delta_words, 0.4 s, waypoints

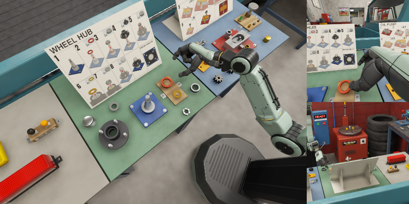R 121 596 434, -62 78 -8, -27 -12 96, 45, tips 20 12 149, 19 100 150, 8 52 90, -13 49 80. Camera 709, 1 92 39, 100 -1 0

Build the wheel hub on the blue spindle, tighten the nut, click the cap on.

R left 8 down 56 near 39 tipnear 8 cw 19 tipleft 16 close 1t500500500i500501500m500500501r500499499
